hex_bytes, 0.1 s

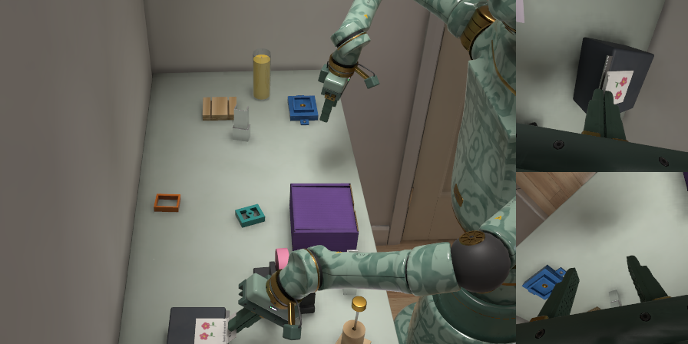R 182 1008 1411, -16 98 5, -36 -1 -93, 62. L -38 1073 798, -65 76 0, -76 -65 -1, 0. Base. Camera 1170, 0 65 76, 100 0 0

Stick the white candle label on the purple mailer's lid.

8008008008008008006E97FF8007DE800800800FFF800800800
